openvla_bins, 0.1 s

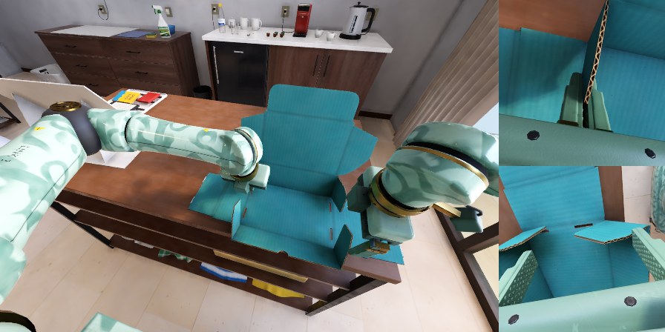R 214 114 371, 4 56 83, -25 81 -54, 105. L 1 59 529, 11 42 90, 96 20 -21, 2. Base. Head 16 46. Camera 455, 0 -70 -72

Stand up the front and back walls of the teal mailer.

129 128 132 126 128 128 243 128 128 128 128 128 128 0 128 128 128 128 128
